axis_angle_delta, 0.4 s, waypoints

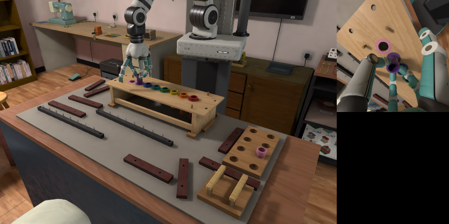R 425 -197 165, 0 0 -100, 23 97 0, 25, tips 0 -20 146, 90 -29 145, 13 17 146, -12 17 146, -90 -29 145. Base. Camera 1354 310 571, -81 -32 -50, -36 93 0

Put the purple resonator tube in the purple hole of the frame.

position: 0.0 0.0 -0.3; gripper: 1.1; thumb: 0.0 2.7 -1.8; index: 0.0 0.0 0.0; middle: -1.4 -2.2 -1.5; ring: 1.4 -2.0 -1.4; little: -0.1 0.0 0.0
